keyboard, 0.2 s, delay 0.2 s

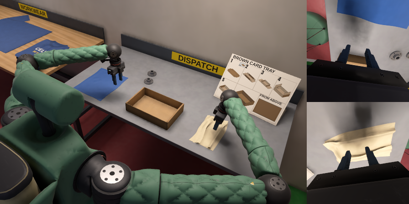R 373 986 951, -9 99 7, -55 1 -83, 44. L -205 918 1260, 4 100 -2, 55 -1 84, 45. Base. Camera 1054, 1 65 76, 100 -2 0

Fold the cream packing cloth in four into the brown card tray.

R> a7 s20 i1 j1 L> d36 r1 s32 k1 l1
